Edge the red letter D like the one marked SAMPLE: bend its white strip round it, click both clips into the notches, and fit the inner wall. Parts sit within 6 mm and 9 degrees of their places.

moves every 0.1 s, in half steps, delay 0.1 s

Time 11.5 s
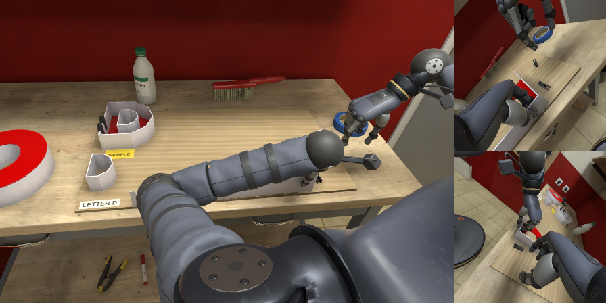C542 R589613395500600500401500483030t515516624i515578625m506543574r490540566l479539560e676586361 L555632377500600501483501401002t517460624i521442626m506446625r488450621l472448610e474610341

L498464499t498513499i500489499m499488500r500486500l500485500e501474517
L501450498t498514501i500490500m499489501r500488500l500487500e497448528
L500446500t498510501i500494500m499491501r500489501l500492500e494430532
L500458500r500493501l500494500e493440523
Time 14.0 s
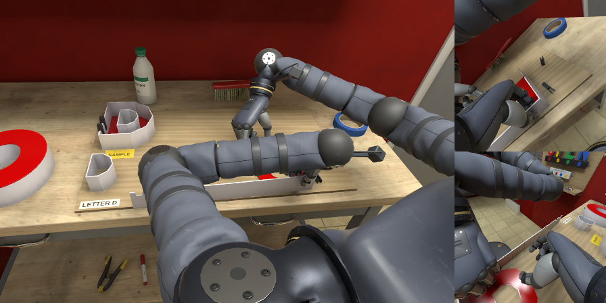C542 R523621386531587463423501437030t515516624i515578625m506543574r490540566l479539560e595591388 L555632379500600500500500400000t515463625i521446626m504449626r487449622l472447609e476598348

R476508437 Lt505463479i498520489m501510494
R480504451 Lt508453466i497527484m501514491
R488502471 Lt507455468r502506496
R494502485 Li498528484m501515491r502509495l500501500
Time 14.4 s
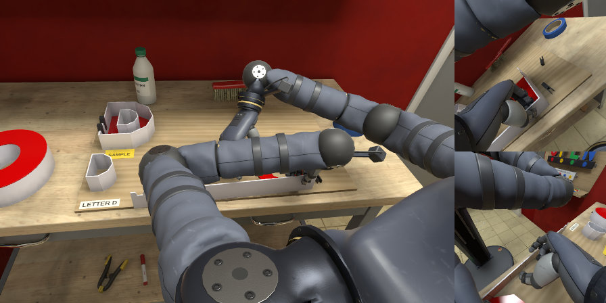C542 R518622373531587463423501437030t515516624i515578625m506543574r490540566l479539560e594594387 L555632379500600500500500400000t517458623i521447625m505449625r487452623l473450609e476598348

Lt506457469m500515491
R500500500498500499500 Lr502507497
hold
R500500500
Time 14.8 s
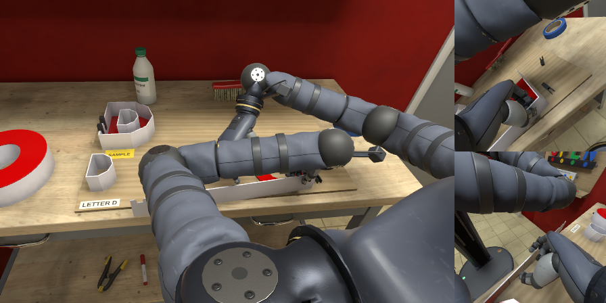C542 R518623372531587462423500437030t515516624i515578625m506543574r490540566l479539560e593595387 L555632379500600500500500400000t517458623i521447625m504450625r488454621l473451609e475598348

R501500498
R502502492500498500500 Li498529483m501514492r500505497
R506504483502496501500
R509508467502494501500
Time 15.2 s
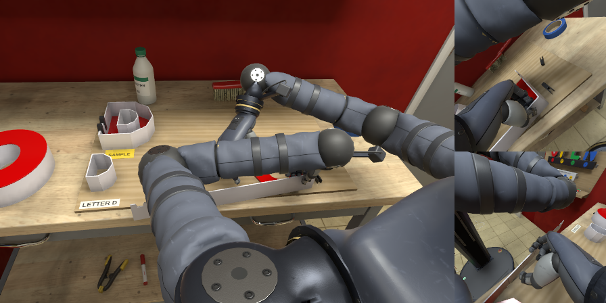C542 R518623371532587463423500436030t515516624i515578625m506543574r490540566l479539560e594595386 L555632379500600500500500400000t517458623i521446625m504450624r488454621l473451609e475598347

R512514458499494502500
R511522459499494502500
R506528468
R499530485500504500500
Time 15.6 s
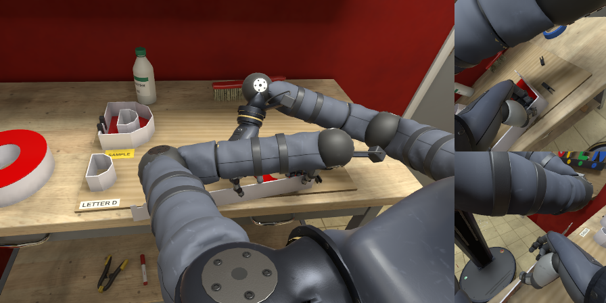C542 R520627363532588464426500433030t515516624i515578625m506543574r490540566l479539560e597600385 L555632379500600500500500400000t517458623i521446625m504451625r487455621l473451609e475598347

R491528503500510500500 L497500501500502500500t505457470
R480520523500522500500e506502500 L495500503500504500500
R469512536500530500500e506496502 L492498504500504500500
R465506543502536501500 L492498504498504499500
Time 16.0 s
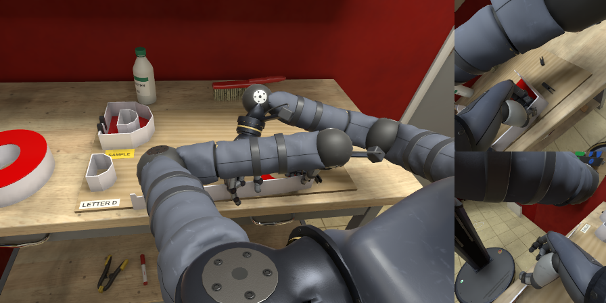C542 R517632365528588461419500442030t515516624i515578625m506543574r490540566l479539560e598601385 L555632379500600500498500400000t517458623i521447625m504450625r487455621l473451609e474598347

R462502544504538501500 L491498503498506499500
R464500547505540504500 L490500505500506500500
R465500548507538504500 L491500503499506502500
R470500547510538503500 L492500504499504502500
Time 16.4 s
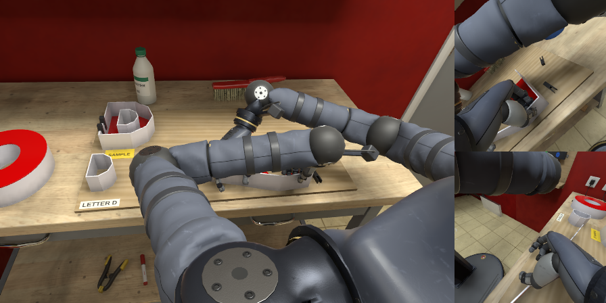C542 R509632375515589457406500467030t515516624i515578625m506543574r490540566l479539560e599600385 L553632380500600500494500400000t517458623i521447625m504450625r487454621l473451609e471597346

R471498549511538504500t499499500 L492498504500504500500
R473498550512538502500 L492500504500504500500t504457470
R475500551512538502500 L492500504500506500500
R477500556513538500500e508482509 L492500506500506500500
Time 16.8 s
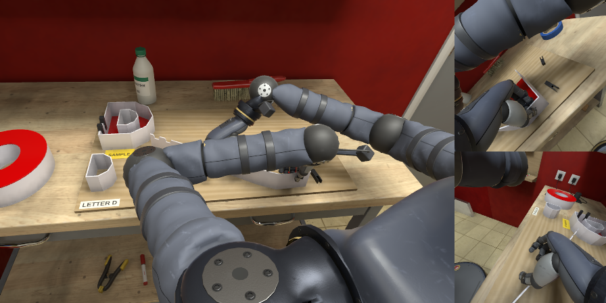C542 R502632386502592462400500494031t515515624i515578625m506543574r490540566l479539560e600599386 L551632381500600500491500400000t517459623i521447625m504450625r487454621l473451609e469597345

R480500561513536500500 L490500505500504500500
R479498569515532499500 L490500505500506500500
R480502573518530497500 L487500506500508500500
R481500582520526496500 L485500508500508500500
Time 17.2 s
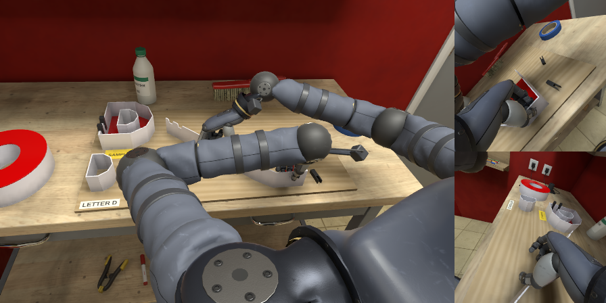C542 R497632400495596472402500520031t515515624i515578625m506543574r490540566l479539560e599595388 L549632382500600500486500401000t517459623i521447625m504450625r487454621l473451609e465596343

R484500587520520496500 L485500508498508499500
R493500590521518494500t500501500 L485500508498508499500
R504500592521518492500e479470501 L484500510499508502500
R518500592520518492500e489470503 L484500510499508502500
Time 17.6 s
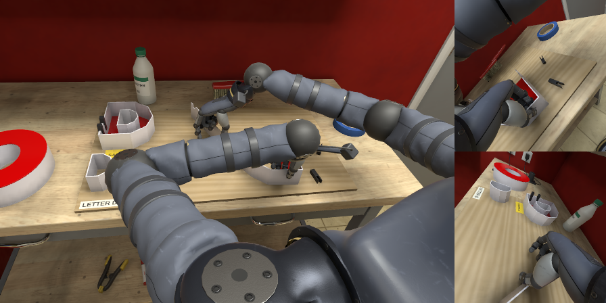C542 R495633419495599487406500535031t515515624i515578625m506543574r490540566l479539560e593589388 L546632384500600500480500402000t517459623i521447625m504450625r487454621l473451609e462595341

R528500587519516494500 L487500508500510500500t503457471i498530482r502504498
R542502583515512494500 L484500510500510500500
R552500580509508497500 L482500511500510500500
R562500573504506499500 L481500513500510500500
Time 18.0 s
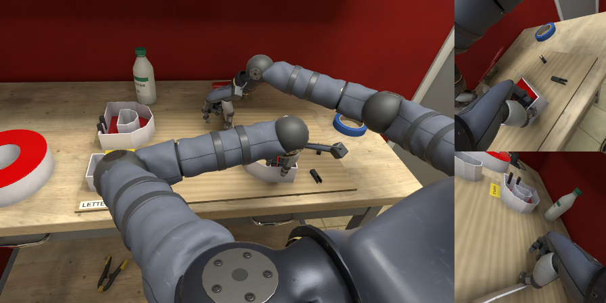C542 R502633438499600498410500544030t515516624i515578625m506543574r490540566l479539560e593586389 L542632386500600500472500404000t516459623i521447625m504450625r488454621l473451609e458594339

R569500565 L479502514500512500500
R579500553502500501500t500499500 L479502514500514500500
R587498541504498501500 L477502513500514500500
R593498524504496508500e592512507 L474502515499514502500
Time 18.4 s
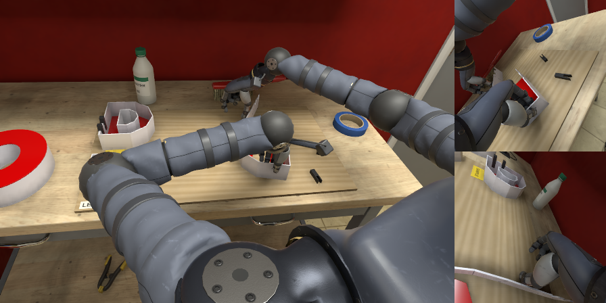C542 R518633451499600501411499546030t515516624i515578625m506543574r490540566l479539560e602587390 L538633389500600500463500407000t516459623i521447625m504450625r488454621l473451609e453593335

R596496510506494515500e614520499 L473502518499514502500
R599496494510494522500e633532487 L473502518498514499500
R596492477512494529500 L473502518498514499500
R589492460512494533500 L471502518500516500500
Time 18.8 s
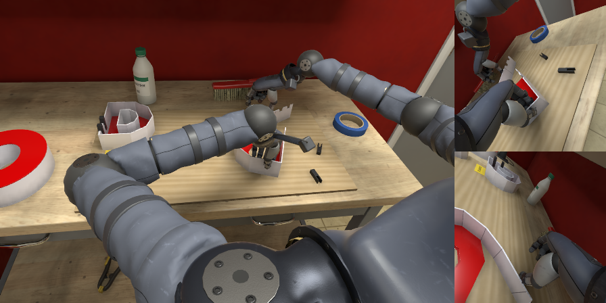C542 R538632453487599507410485542031t515515624i515578625m506543574r490540566l479539560e630593388 L533633392500600500453500412000t516459623i521447625m504450625r488454621l473451609e449591333

R578494448512496533500 L470502520500516500500
R561494442508498534500 L472504520500514500500e488486492
R542494442502498532500 L475504519500512500500
R521498454500496525500 L478504516499510502500
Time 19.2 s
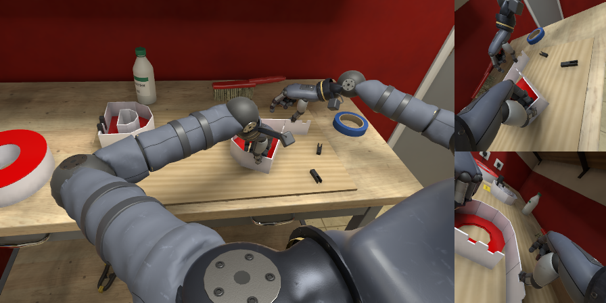C542 R553629442463592514416460538031t515515624i515578625m506543574r490540566l479539560e653600375 L527632396500600500443500418000t516459623i521447625m504450625r488453622l473451609e446589330

R506502470499498516500 L484504510499506502500
R498500487499500510500 L492504506500502500500
R499500496499500504500
hold
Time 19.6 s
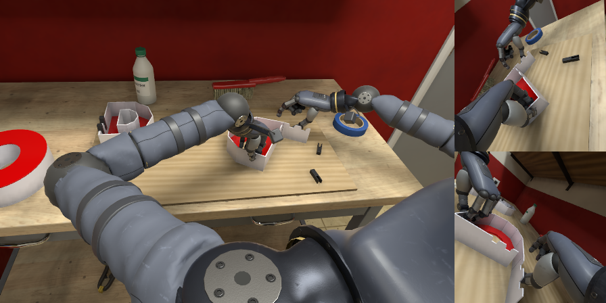C542 R554629436453587514421451537031t515515624i515578625m506543574r490540566l479539560e657603372 L525633398500600500439500421000t516459623i521447625m504450625r488453622l473451609e446588330

hold
R493500496497494501500
R485500489495488503500
R478500482491484503500 Lt502457471
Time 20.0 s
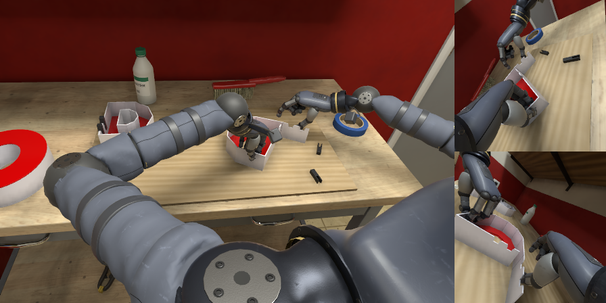C542 R553629435452587511420451535031t515515624i515578625m506543574r490540566l479539560e655604372 L524633398500600500439500420000t516459623i521447625m504450625r488454621l473451609e446588330

R475500479487480502500t500504500i500496500
R477502480480482496500t500505500i500495500
R480506485478486484500t500505500i500495500
R480508489476490471500t501505500i500495500e462462540
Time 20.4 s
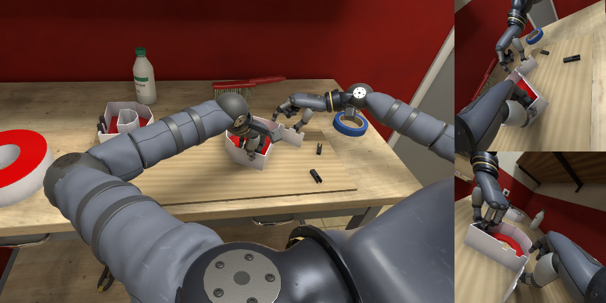C542 R549630431453588495415456530027t514517624i515575625m506543574r490540566l479539560e649604376 L524633398500600500440500420000t516459623i521447625m504450625r488454621l473451609e446588330

R481510494477494461500t502505500i500495500
R484510497480498460500t502499500i500495500
R489508496484500465500i500495500
R492506498489502475500t501498500i500495500
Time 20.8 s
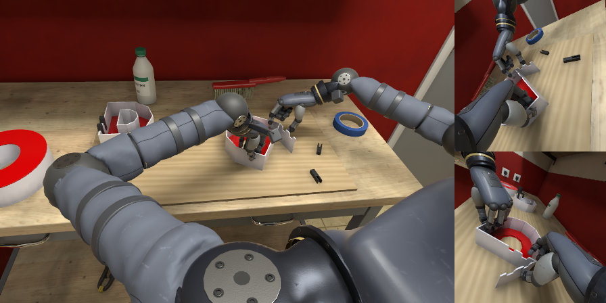C542 R546632429478595478406485531022t514519624i515569626m506543574r490540566l479539560e640595384 L524633398500600500440500420000t516459623i521447625m504450625r488454621l473451609e446588330

R494504498493504483500i500494500
R496504499496506488500i500494500
R498502499496508492500i500494500
R499500497497508495500i500494500
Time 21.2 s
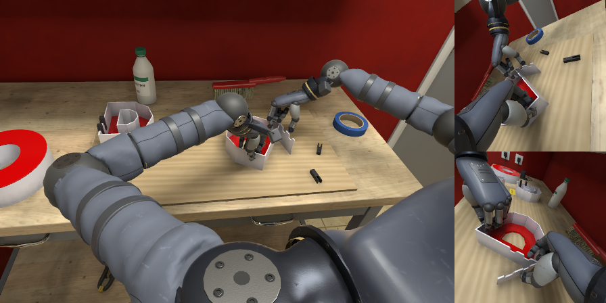C542 R545633428488596474406498535020t514518624i516562626m506543574r490540566l479539560e636593386 L524633398500600500440500420000t516459623i521447625m504450625r488454621l473451609e446588330

R499500497499508497500i500494500
R501500498500508500500i501494500
Ri501493500
R501500498t502505500i501496499
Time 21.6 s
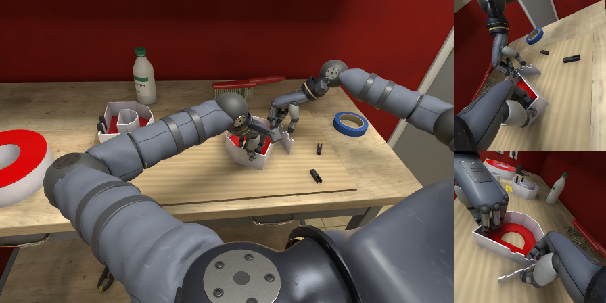C542 R545633428488596473408500540017t514518624i516555626m506543574r490540566l479539560e638592386 L524633398500600500440500420000t516459623i521447625m504450625r488454621l473451609e446588330

R501500496500502500500t502512498i502491496m500500498r500500498l500500498
Rt501514498i501492496m500500497r500500497
R503500499i501496497m500500497l501500497
R501500498497500501500t500512498i501493497m500500497r500500497
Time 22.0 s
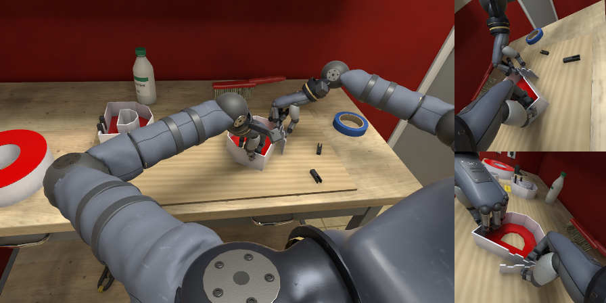C542 R545633427488596474409500541004t515526624i517547624m506543572r490540564l479539558e638592385 L524633398500600500439500420000t516459623i521447625m504450625r488453622l473451609e446588330

R499500496493500502500i501491497m500500497r500500497l501501498
R497500495491500503500t500507499m500500497r500500497l500500498
R496498492490500505500t501504499i502491496m500500497r500500497l500500498
R497500491489500507500t501508498i502491496m500500497l500500498
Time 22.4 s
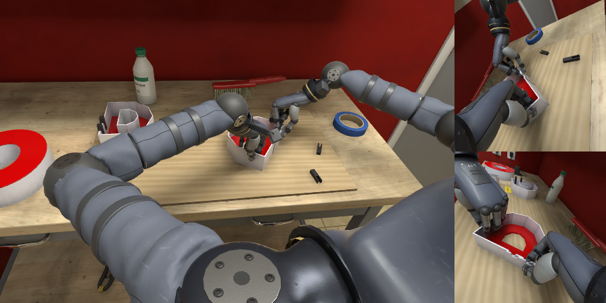C542 R545633426486594469409500541000t514530624i518545624m506543568r490540561l479540555e638593385 L524633398500600500439500421000t516459623i521448625m504450625r488453622l473451609e446588330

R495500490490498505500t502512497i502490496m500500497r500501497l500501498
R494502492491498503500t503516496i501490495m500500497l500501498
R494500494492500504500t504517495i502487493m500501498l500501498
R496500494t504519494i503485492m500501498r499501499
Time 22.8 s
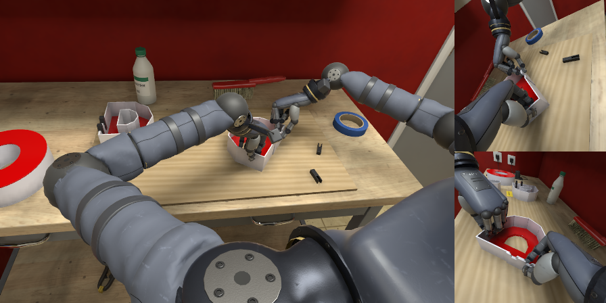C542 R545633425483591463409500541000t514530624i518545623m506544564r491541558l479541552e637595385 L524633398500600500439500421000t516459623i521448625m504450625r488453622l473451609e446588330

Rt504519494i503484492m500501499r499501499l500501499
hold
Ri503484492r500501499
hold
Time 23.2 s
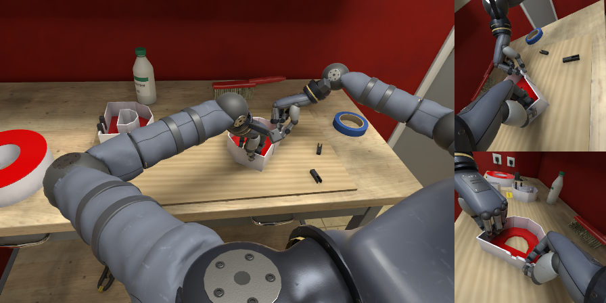C542 R545633425482591462409499541000t514530624i518545623m506545563r490542556l478542551e637595385 L524633398500600500439500421000t516459623i521448625m504450625r488453622l473451609e446588330

hold
R496500494
R494500492
R493500489
R493500489t505519494
R493502489
R492502491
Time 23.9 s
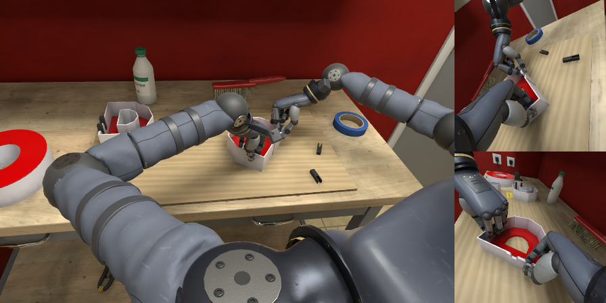C542 R545633424482591462409499541000t514530624i518545623m506545563r490542556l478542551e638595385 L524633398500600500439500421000t515460623i521448625m504450625r488453622l473451609e446588330

hold
Ri503486493
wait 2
R496500494t506520493 Lt500475489i499515493m501507496r500502499
Lt500499500i500501500m500501500r500501500
R499500497 L504500501t500501500i500498500m500499500r500498500l500498500
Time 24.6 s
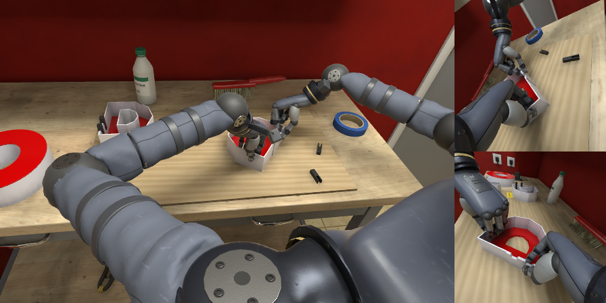C542 R545633424482591462409499541000t515530624i518545623m506545563r490542556l478542551e638595385 L524632398500600500439500420000t516461624i521448625m504450625r488453622l473451609e446588330

R498500499 L502494501t500502499i500497500m500497500r500497500l500497500
R499500502 L502474501t500501499i500496500m500495500r500495500l500496500
Rt503516495i502489495 L503456499t500505499i500492500m500489500r500488500l500488500
Rt503510498i501495498m500501499r500501499 L503448499t500511500i500489500m500486500r500484500l499483500
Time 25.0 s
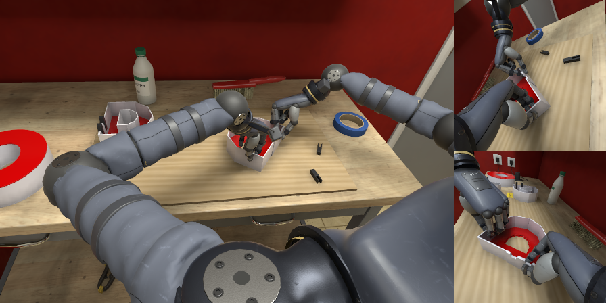C542 R545633424482591462409499541000t516530623i518545624m506545563r490542556l478542551e638595385 L524629398500600500440500420005t516465624i521445625m504446625r488449622l473448609e446586331

Rt502507498i501496498 L503452499r500488500l500487500
Ri501495498 L503468499t500504501i500495501r500493500l500492500
L500484500
Rt502508498i501493497 L500494500
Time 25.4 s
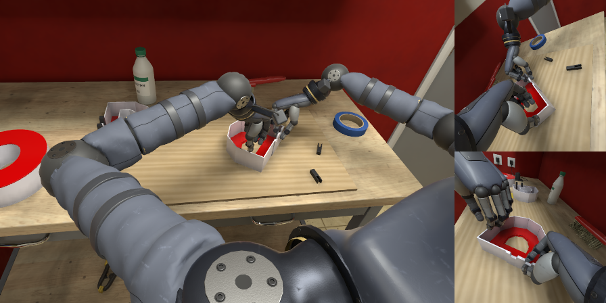C542 R545633424482591462409499541001t516530623i518546624m506546562r490543555l478542551e638595385 L525621398500600500440500420025t515474624i521434625m504434625r488434622l472432609e446583331

L500498500
hold
hold
Lt499501500i500497500m500501500
Lt499509502i499488502m500507496r500505497l500501499
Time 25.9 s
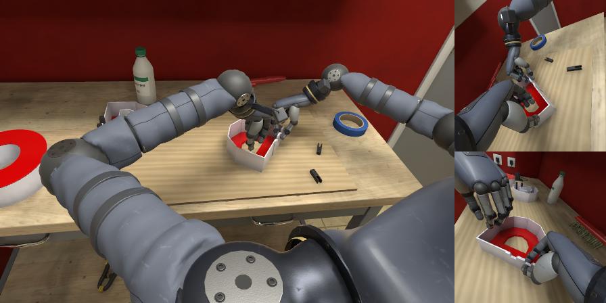C542 R545633424482591462409499541001t516530624i518546624m506546562r490543555l478542551e638595385 L525620398500600500440500420025t515473625i521434626m504434625r488433622l472431609e446583332

Lt499523502i497474502m501518478r501519485l503513494
Lt500532499i495468498m501520463r502525467l507527480
Lt501529497i498474496m499513460r502519453l507527462
Li498486496m501505474l504514462
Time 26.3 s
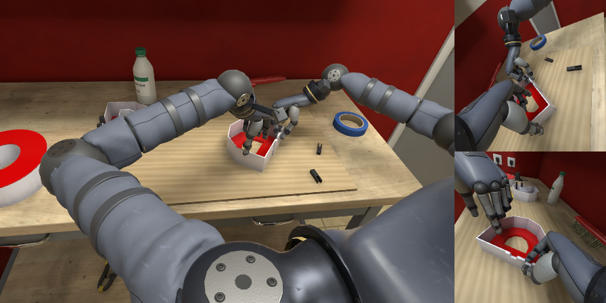C542 R545633424482591462409499541001t516530624i518546624m506546562r490543555l478542551e638595385 L525620398500600500440500420061t515504625i517402626m505456587r490460586l479459587e446583332

Rt501509498 Lt500508498i498492497r500500481l501503476
Lm501500495r500499495l500499489
Lr500499497
Lm500500499l500499497
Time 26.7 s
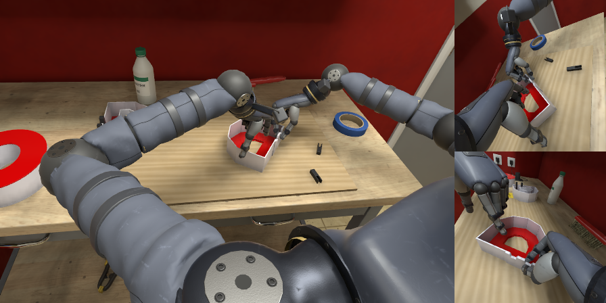C542 R545633424482591462409499541000t516530624i518546624m506546562r490543555l478542551e638595385 L525620398500600500440500420070t515512623i515398625m506456574r490460567l479461561e446583332

Ll500500498
Lt500498501i499502500
L497494497501504503500t500489501i500510500
L494490492503510503500t500489501i500510500
L489486484510520509500t500487501i500507499
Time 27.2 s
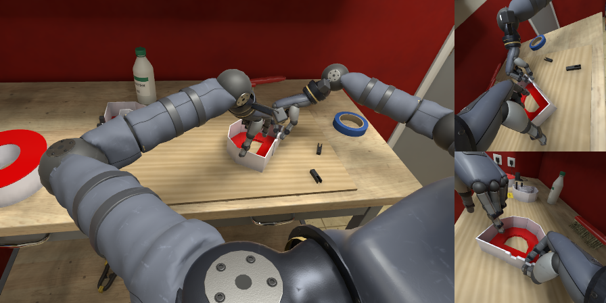C542 R545633424482591462409499541000t516530624i518546624m506546562r490543555l478542551e638595385 L524619397499600501437500422058t515505624i515409626m506456574r490460566l479461560e445582331

L484488478516534516500i500509499
L502492482521544520500i500511500
L531498489525552519500t500497498i500512500
L565500502530554518500t500492499i500512500e526496530
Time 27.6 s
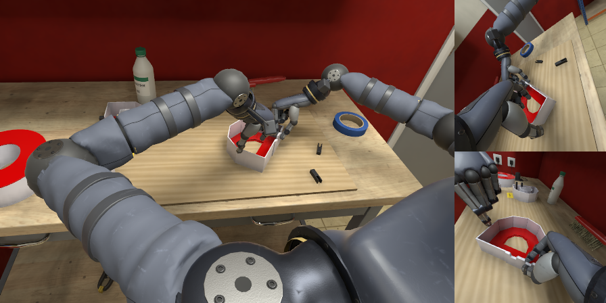C542 R545633424482591462409499541000t516530624i518546624m506546562r490543555l478542551e638595385 L525618394489598518416501445042t515496625i515421626m506456574r490460566l479461560e444581330

L588502514530554516500t500490500i500512500e542496545
L599502520534556513500t500489500i500505500
L598502522535556509500t500489500i500505500
L596502521535554503500t500490500
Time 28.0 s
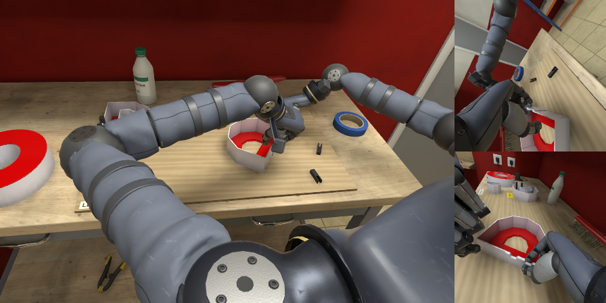C542 R545633424482591462409499541000t516530624i518546624m506546562r490543555l478542551e638595385 L545618399492589545401500483025t515483624i515430626m506456574r490460566l479461560e454581340

L594504520535554501500i500501500
L589508519534552499500t501491498i501512497m500500499r500500499l500500499
L582514519531546495500t500499500i500501500m500500499r500500499l501500500
L568528518523534495500t500493499i500507499l500500499
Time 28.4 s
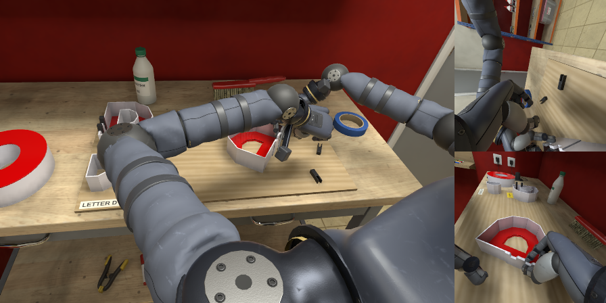C542 R545633424482591462409499541000t516530624i518546624m506546562r490543555l478542551e638595385 L565619404514575564402500521011t516474624i516438624m506456574r490460566l479461559e464585346

L551544512513522498500t502479494i503518493m500500498r500500498l500500498
L533546509506510500500t500500501i500496500m500500501r500500501l500500501
L520538504503504499500r500500501l500500501
L508522501t499511503i498486504
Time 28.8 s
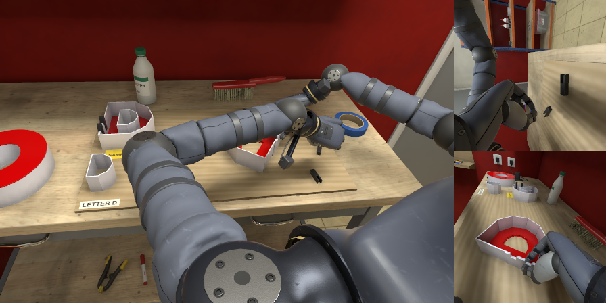C542 R545633424482591462409499541000t516530624i518546624m506546562r490543555l478542551e638595385 L573627407521571567405499531002t516466623i517442623m506456574r490460565l479461559e469590348

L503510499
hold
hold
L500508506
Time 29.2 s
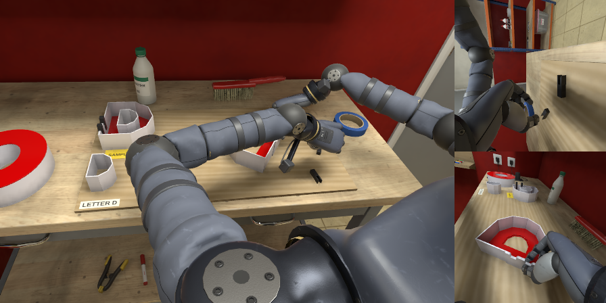C542 R545633424482591462409499541000t516530624i518546624m506546562r490543555l478542551e638595385 L574629407522571567405500531014t515473625i516433625m506456574r490460566l479461559e471592347

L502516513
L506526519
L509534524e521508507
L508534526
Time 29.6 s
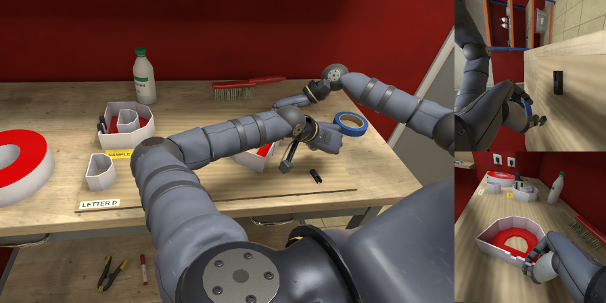C542 R545633424482591462409499541000t516530624i518546624m506546562r490543555l478542551e638595385 L575634410522571567405500531014t515473625i516433625m506456575r490460566l479461559e474594348

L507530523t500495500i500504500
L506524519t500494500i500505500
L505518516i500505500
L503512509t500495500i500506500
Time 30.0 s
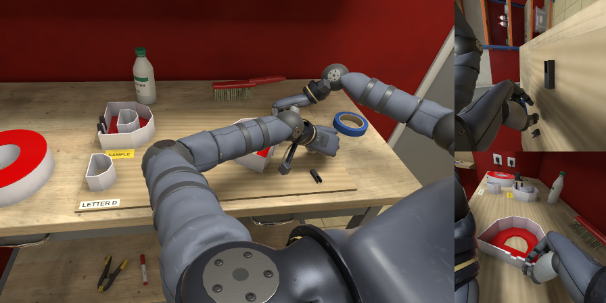C542 R545633424482591462409499541000t516530624i518546624m506546562r490543555l478542551e638595385 L576639415522571567405500531006t515468625i516437626m506456574r490460566l479461559e478596349

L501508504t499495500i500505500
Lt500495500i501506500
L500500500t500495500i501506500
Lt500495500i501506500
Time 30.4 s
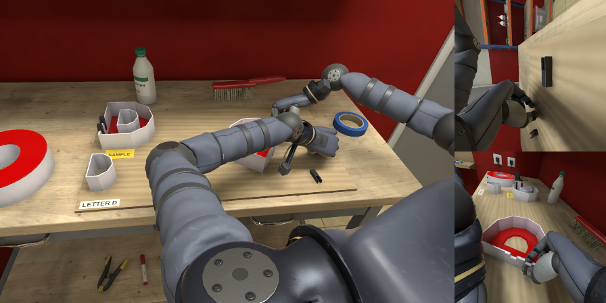C542 R545633424482591462409499541000t516530624i518546624m506546562r490543555l478542551e638595385 L577640416522571567405500531000t515462625i516443626m506456574r490460566l479461559e478597349

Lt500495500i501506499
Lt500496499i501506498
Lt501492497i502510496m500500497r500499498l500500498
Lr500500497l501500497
